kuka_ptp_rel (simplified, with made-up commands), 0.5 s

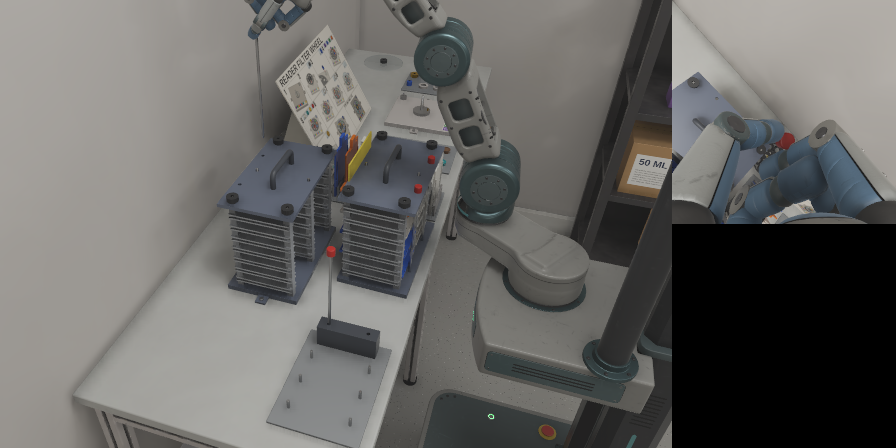R joints 32 -37 18 31 11 95 77, 664 -61 528, 59 6 -80, 12 -99 1, 10, tips 0 -13 157, -15 0 128, 0 16 153, 23 0 97. Torso joints 575. Base. Camera 166 965 951, 25 -75 -62, -95 -32 1

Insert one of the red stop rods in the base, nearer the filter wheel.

PTP_REL {A1 6.74, A2 -7.86, A3 -6.43, A4 22.19, A5 0.93, A6 -16.63, A7 3.51}
GRIP(0.0)
